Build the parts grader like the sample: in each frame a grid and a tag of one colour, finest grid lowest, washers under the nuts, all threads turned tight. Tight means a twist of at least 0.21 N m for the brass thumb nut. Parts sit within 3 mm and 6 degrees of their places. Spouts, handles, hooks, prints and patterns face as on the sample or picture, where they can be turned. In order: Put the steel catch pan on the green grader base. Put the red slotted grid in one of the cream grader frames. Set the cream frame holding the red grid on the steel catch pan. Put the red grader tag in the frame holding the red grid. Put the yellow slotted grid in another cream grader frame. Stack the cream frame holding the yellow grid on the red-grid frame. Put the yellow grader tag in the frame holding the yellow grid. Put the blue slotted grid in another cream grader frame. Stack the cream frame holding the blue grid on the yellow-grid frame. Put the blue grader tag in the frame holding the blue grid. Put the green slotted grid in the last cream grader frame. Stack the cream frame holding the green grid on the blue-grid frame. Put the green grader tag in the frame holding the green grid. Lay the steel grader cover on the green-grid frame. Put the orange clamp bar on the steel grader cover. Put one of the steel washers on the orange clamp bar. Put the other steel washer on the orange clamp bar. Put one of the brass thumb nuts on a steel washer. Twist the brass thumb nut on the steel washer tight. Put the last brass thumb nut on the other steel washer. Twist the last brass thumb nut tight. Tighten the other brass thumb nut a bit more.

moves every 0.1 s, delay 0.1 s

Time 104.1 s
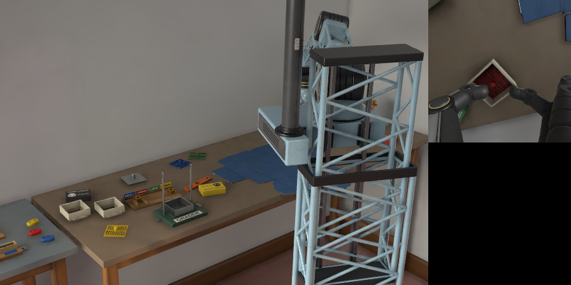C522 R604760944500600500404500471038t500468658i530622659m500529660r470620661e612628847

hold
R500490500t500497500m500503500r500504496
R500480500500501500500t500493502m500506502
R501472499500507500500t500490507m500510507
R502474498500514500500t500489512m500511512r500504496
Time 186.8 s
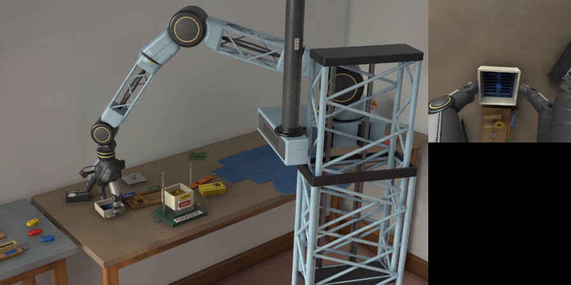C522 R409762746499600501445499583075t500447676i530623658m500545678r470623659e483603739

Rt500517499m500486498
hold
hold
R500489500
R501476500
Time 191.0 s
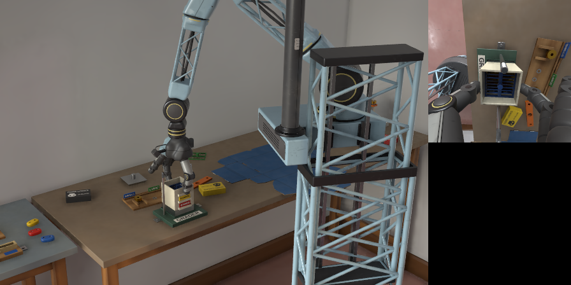C522 R471741743500600500438500578077t500450676i530623659m500550678r470622659e507561739

Rt500499500i500499502m500501500r500500501
Ri500497503r500501500
Rt500494500i500498502m500504500
Rt500490500i500502498m500507500r500501499
Rt500489500i500503497m500506500r500502498
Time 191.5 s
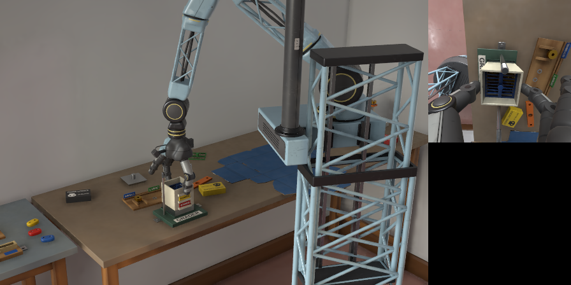C522 R471741743500600500438500578081t500449676i530621660m500553678r470622659e507561740

Rt500495500m500502500
Rt500499500i500502499m500499500
Rt500501500
hold
hold
R500492500
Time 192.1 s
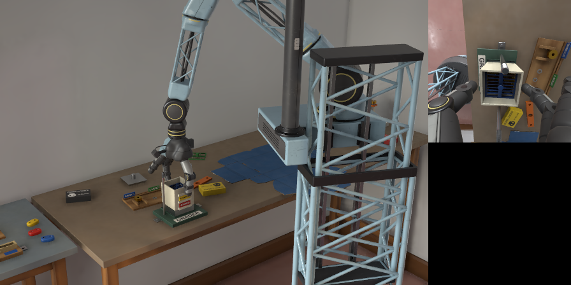C522 R471741743500600500438500578093t500441676i530625657m500557678r470624657e507562739

R500485500
R500483500
R501486501
R500492501
hold
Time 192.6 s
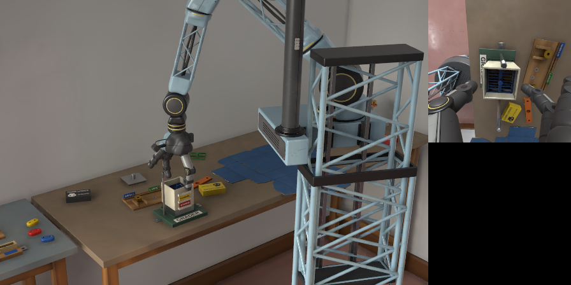C522 R471735743500600500438500578093t500441676i530625657m500557678r470624657e511557739

hold
hold
hold
R501490500m500499500
R500479500t500504500m500495500
R497466501t500508500m500492500
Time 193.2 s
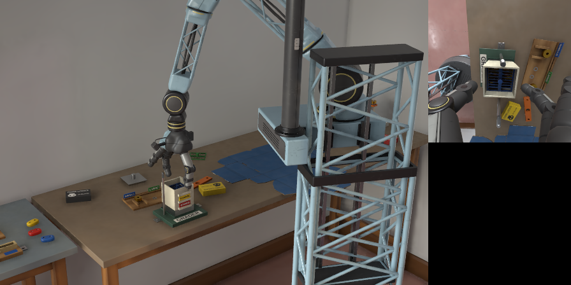C522 R471734743500600500438500578093t500441676i530625657m500557678r470624657e512556739

R493461503t500510499m500490498
R482467509500501500500t500509496m500489492
R471480515500502500500t500510492m500489488e504498509
R458497521500502500500t500510487m500490485e487514514
R450509525500503499500t500511485m500491489e475526516
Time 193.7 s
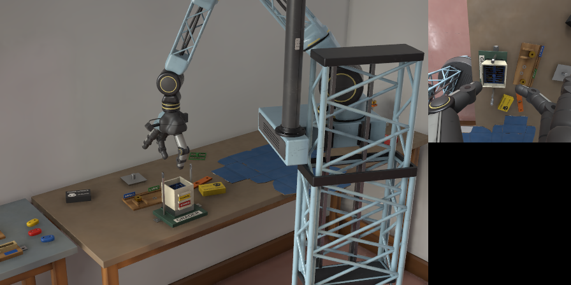C522 R462718747500600500439500579061t500455671i530625657m500539668r470624657e519549741

R446519526500503500500t500510489m500491494
R447525526500503500500t500507494m500490498
R450531525500503501500t500504498m500489500
R454534523500503501500t500503500m500489500
R460539520t500503501m500495500
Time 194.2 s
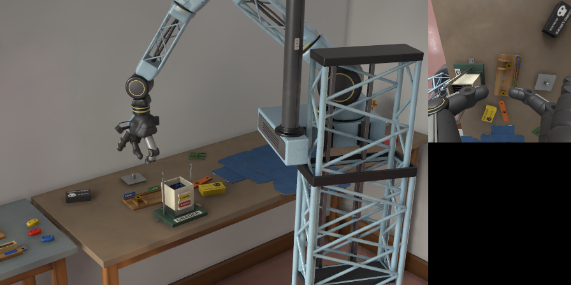C522 R435730760501600500443501582033t500468657i530625657m500524660r470624657e502570749

R466543518501502501500t500504501m500496500
R476546513t500504501
R486545507t500507501m500498500
R494536503500501502500
R499525501t500505500
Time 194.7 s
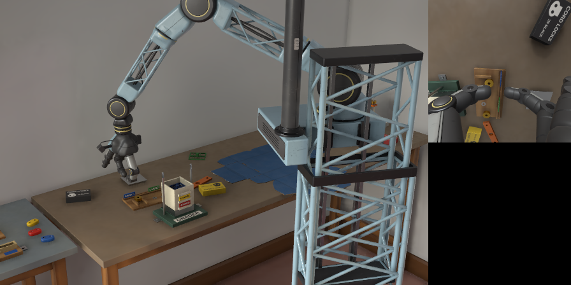C522 R422749766501600500445501584022t500473658i530625657m500518660r470624657e492588753

R500512500t500505500
Rt500500499m500498499
R501500499t500503498i500498502m500493497r500497503
Rt500502500i500500499m500500501r500501500
Rt500503499i500499501m500498499r500499501
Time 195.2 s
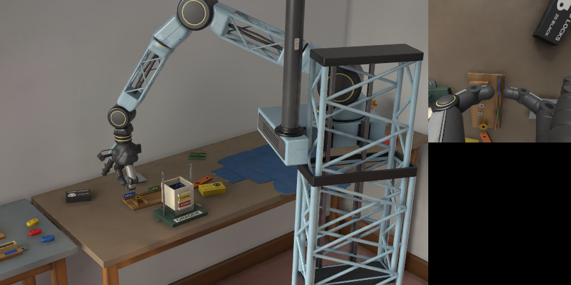C522 R422756766500600500446500584012t500479657i530624658m500514659r470624658e490593753

Rt500501500i500502498m500503501r500501499
R500505501
R500514501t500500501i500503497r500503497
R500521502501499500500
R500520501
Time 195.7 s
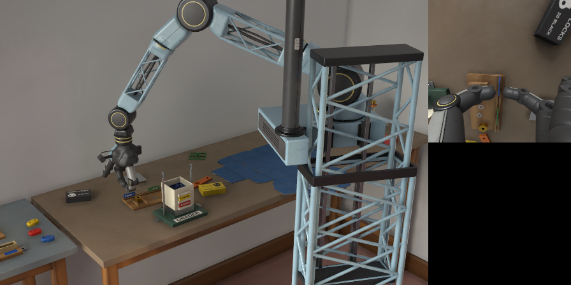C522 R422758767500600500446500584013t500480657i530623659m500517660r470622659e489595754

R500513500i500503497r500504496
Rr500504496
hold
hold
hold
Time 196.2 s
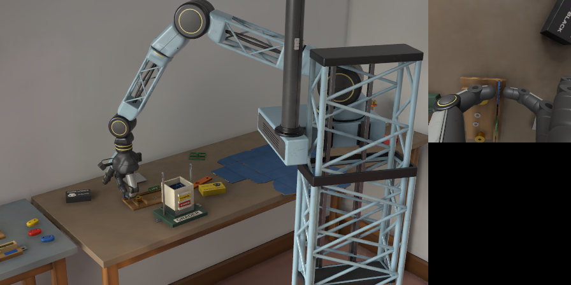C522 R422764767500600501445499584014t500480658i530622659m500517660r470622659e487600753

Rt500504500i500502498m500497501r500503497
Rt500505500m500496501
Rt500505500i500503497m500495500r500503497
Rt500504500m500494500
Rt500504500m500494500
Rt500504500m500495500
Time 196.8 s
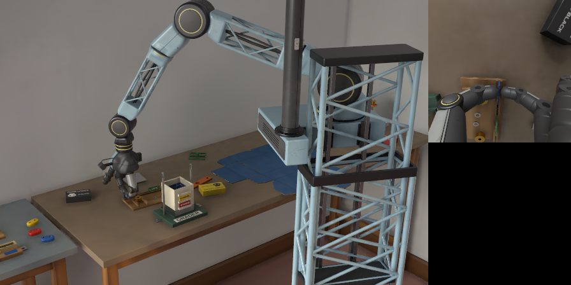C522 R422764767500600501445499584003t500485658i530621660m500512660r470621660e487599753

Rt500504500
Rt500501499i500503497m500497498
Rt500502497i500501499m500494496r500501499
Ri500499501r500499501
Rt500503499i500499501m500495498r500499501
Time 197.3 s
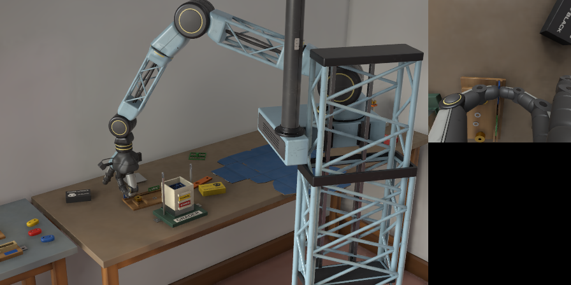C522 R422764767500600501445499584000t500488658i530620661m500508660r470621661e487599753

Rt500503499i500499501m500494498r500499501
Rt500504498i500497502m500494497r500497502
R501498500i500496503m500493497r500496503
R500493500i500496503m500492496r500496503
R500488500t500505497i500494504m500492495r500494504
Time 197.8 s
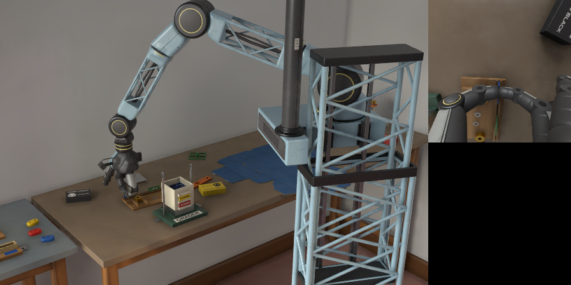C522 R422764767500600501445499584000t500488658i530616664m500507660r470616664e487599753

R500484500t500506497i500494504m500491495r500494504
R501487500i500494504m500490494r500494504
Rt500507496i500493505m500489493r500493505
R501498500i500493504m500488493r500493504
hold
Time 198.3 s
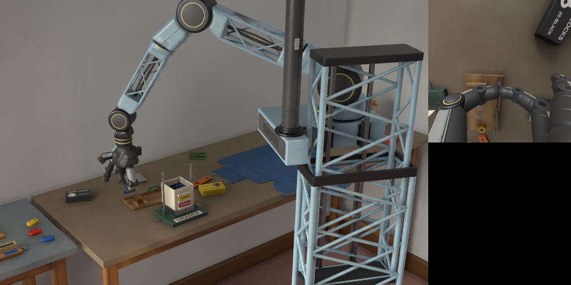C522 R422758767500600501445499584000t500488658i530607671m500507660r470607671e489595753

hold
R503491498i500495502r500495502
R507481495
R517468489499499501500i500494503r500494503
R527461483499499502500
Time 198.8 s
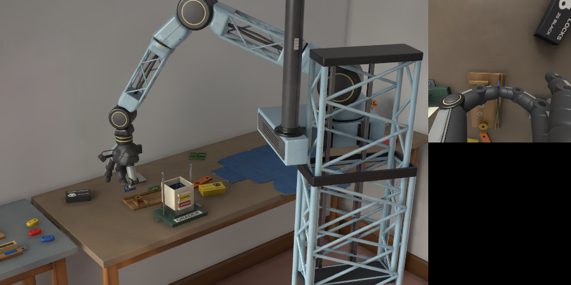C522 R423753766499600501445499584000t500488658i530599674m500507660r470599674e492588752

R535457478499498502500
R540457473499498502500
R543458471499498502500
R545460471499498502500
R545461471499497502500
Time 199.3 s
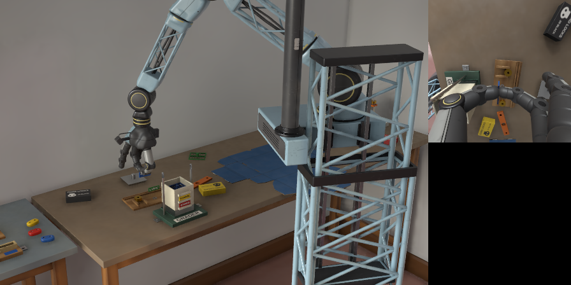C522 R442732753494600499443497582000t500488658i530596676m500507660r470596676e508561746

R545462471499497502500
R545465471498498502500
R546470471498498502500
R542482474499498502500
R535495476499498501500
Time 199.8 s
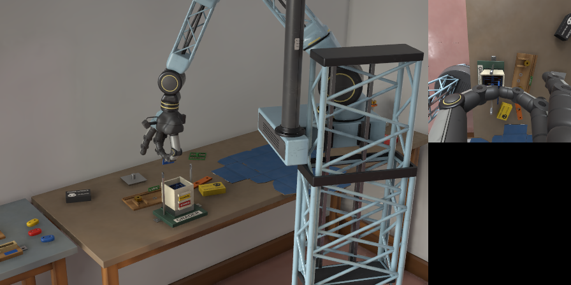C522 R465715739489599497439496579000t500488658i530596676m500507660r470596676e528542739

R524514482499498500500
R515528490499499500500
R507540496
R502543499
R500537500
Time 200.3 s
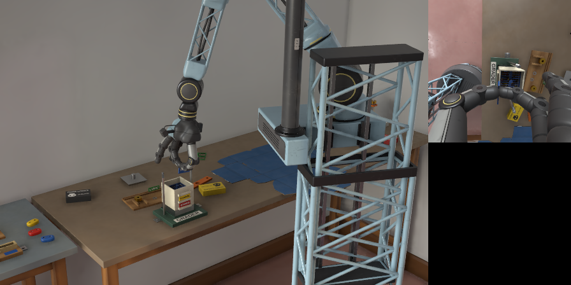C522 R475726733488599496438496578000t500488658i530596676m500507660r470596676e519549738

R500525500
R501511500
R501503500
hold
hold
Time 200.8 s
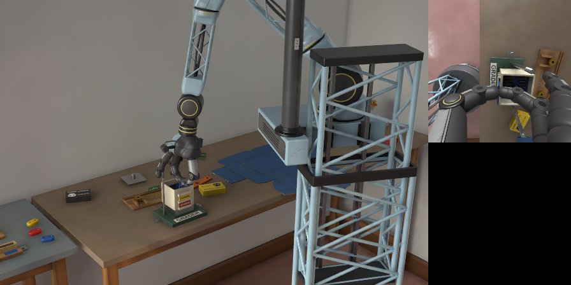C522 R475735733488599496438496578000t500488658i530596676m500507660r470596676e513554738

R499504502499500500500
R498509504
R498511504499500499500
R499510501
R500508500
R501507501
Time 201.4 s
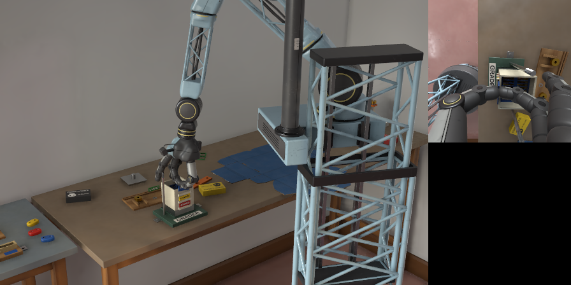C522 R474739734489599495438497578000t500488658i530596676m500507660r470596676e510558741

R502504502
R503501502
hold
hold
hold
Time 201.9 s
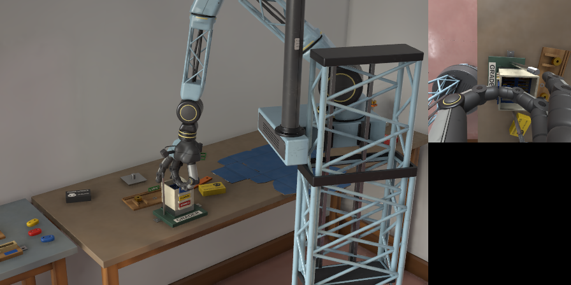C522 R474740734489599495438497578000t500488658i530596676m500507660r470596676e510559742

Rt500504498m500494497
Rt500499500m500499500
Rm500501500
Rt500499500
R501501500t500499500m500502501
Rt500498500m500503501
Rt500495500i500502499m500508501r500502499
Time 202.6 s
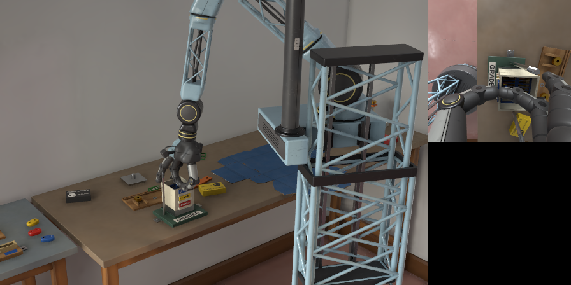C522 R475741734489599495438497578000t500486658i530596676m500507659r470596676e509559742

Rt500493500i500515492m500514501r500515492
Rt500495500i500519489m500514501r500519489
Rt500498500i500518489m500508501r500518489
Ri500514490m500501500r500514490
Ri500510492m500497500r500510492
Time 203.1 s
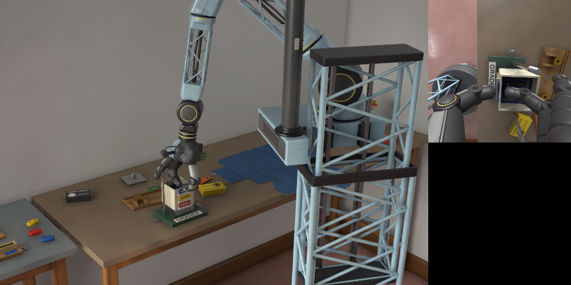C522 R475741734489599495438497578017t500480658i530614666m500520660r470614666e509559742

Ri500506494r500506494
hold
Ri500503497r500503497
hold
hold
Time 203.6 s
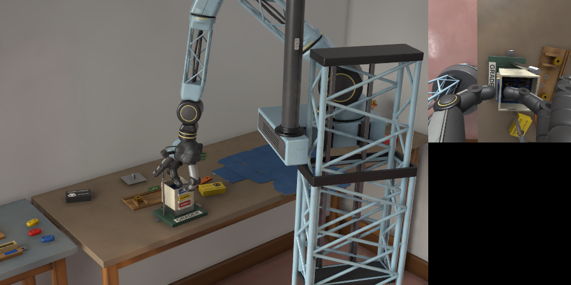C522 R475741734489599495438497578014t500480658i530620661m500518660r470620661e509559742

R501494500
R501488500i500505496r500505496
R500485500
R500488500i500502498r500502498
R500493500
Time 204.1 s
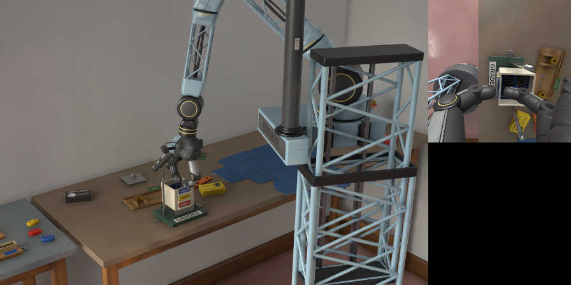C522 R475736734489599495438497578014t500480658i530625657m500518660r470625657e512556742

hold
hold
hold
R500489501t500498500m500502500
R501478503
R501468511500497500500
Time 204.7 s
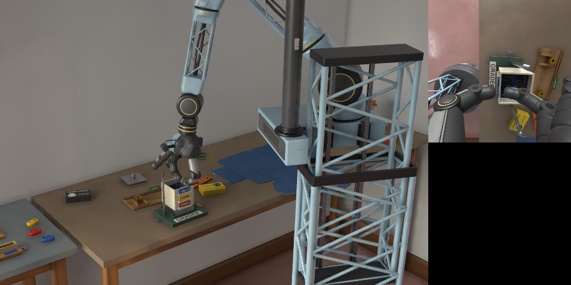C522 R475733734489599495438497578016t500480658i530624657m500518660r470624657e517551742

R502468522500492500500
R502475539500487499500
R503486552500483499500e520494535
R503497559501480498500e511503536
R503505562501478498500e507510541
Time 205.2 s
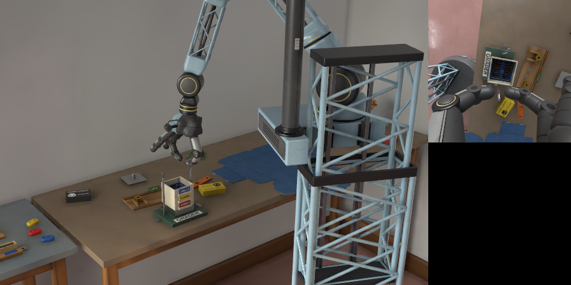C522 R476721748490599493426497568018t500478658i530624657m500519660r470624657e527545752

R504511566501478499500e506516549
R505515567501478499500e506519551
R505516567502478499500e507521550
R505516567503477499500e508523548
R505516567503477499500e510523546
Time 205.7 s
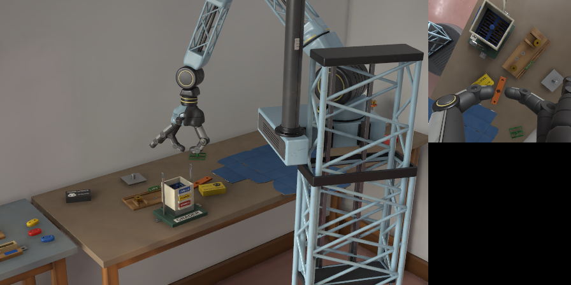C522 R477726781496600492406499534018t500478658i530624657m500520660r470624657e531553776

R505516568502477500500e511525544
R504516567502478500500e512526542
R504516567503478500500e514527541
R505516567503477500500e515528540
R505516567503477500500
